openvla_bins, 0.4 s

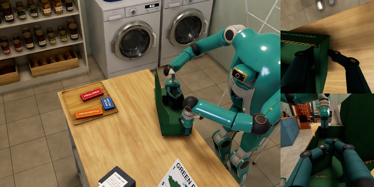R 197 33 1670, 8 72 -69, -100 2 -10, 0, tips 0 3 140, 12 2 144, -12 0 144. L 228 194 1549, -2 62 78, 9 78 -62, 3, tips 0 8 142, 12 -13 146, -12 -13 146. Base. Camera 2044, 0 -76 -65

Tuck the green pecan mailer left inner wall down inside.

128 128 128 128 128 128 0 128 128 128 128 128 128 128 128 128 129 127 127 139 127 129 0 128 124 126 128 131 126 128 131 126 128 128 128
